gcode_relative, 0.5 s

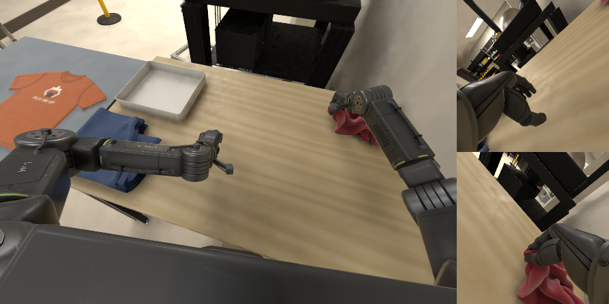R 681 -303 73, 12 0 -99, 99 3 12, 0, tips 13 32 105, 18 41 105, 3 40 106, -11 39 102, -23 40 92. L 457 95 71, 26 -1 -97, -97 4 -26, 44, tips 13 -11 104, 18 -67 105, 3 -68 105, -11 -68 102, -23 -69 92. Base. Head 8 58. Camera 122 9 601, 52 7 -85, 14 -99 0

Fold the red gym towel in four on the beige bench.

T1 G91 G1 X-15.5 Y15.8 Z80.4 A0.3 B-11.9 C1.1 S0.0
T2 G91 G1 X-0.1 Y-0.3 Z0.1 A0.0 B0.0 C0.0 S44.0
